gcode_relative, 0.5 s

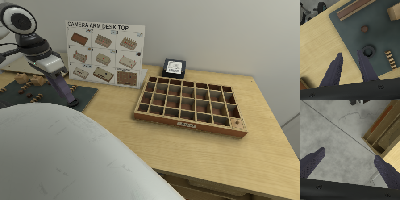R 335 -368 161, 0 0 -100, 53 85 0, 128. L 189 529 113, 0 -1 -100, -16 99 -1, 37. Base. Head 41 46. Camera 130 53 464, 52 46 -72, 66 -75 0

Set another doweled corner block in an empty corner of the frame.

T2 G91 G1 X-89.7 Y106.9 Z2.2 A-0.1 B-0.1 C15.6 S37.4
